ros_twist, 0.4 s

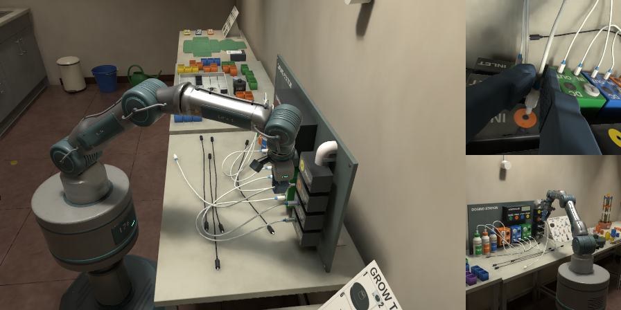R 724 10 231, -3 30 -95, -39 87 29, 11. Base. Camera 821 -759 849, -24 79 -56, 96 30 1

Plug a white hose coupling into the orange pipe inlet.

twist: {linear: {x: 0.006, y: 0.002, z: -0.001}, angular: {x: 0.00, y: 0.00, z: 0.00}}
gripper: {position: 0.000}
cmd_vel: {linear: {x: 0.000, y: 0.000}, angular: {z: 0.000}}
